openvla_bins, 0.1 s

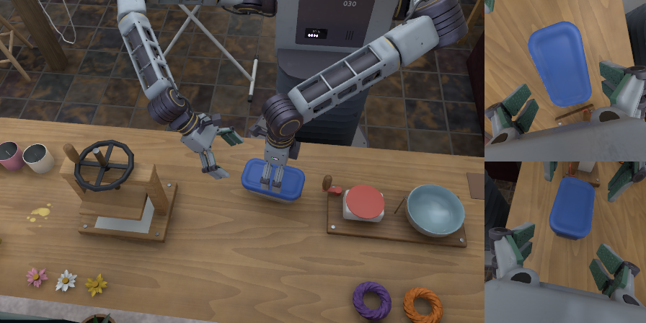R -34 -7 1151, 66 57 49, -33 81 -49, 104. L 93 23 1111, 2 53 84, 31 -81 50, 112. Camera 1913, -3 -53 -84

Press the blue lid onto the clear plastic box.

128 128 128 128 128 128 236 132 125 121 128 128 128 254
